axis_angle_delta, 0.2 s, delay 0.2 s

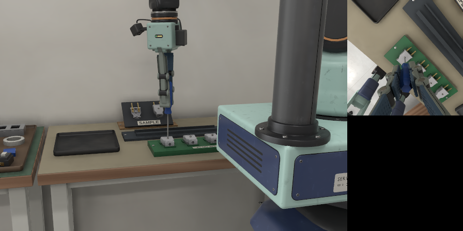R 422 174 986, -1 -3 -100, 87 -49 1, 17. Base. Camera -486 393 1179, 94 -24 -25, -25 -97 1

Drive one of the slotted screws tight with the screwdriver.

position: 0.1 -0.3 -0.1; rotation: 0.00 -0.01 -1.00 55.6; gripper: 0.0
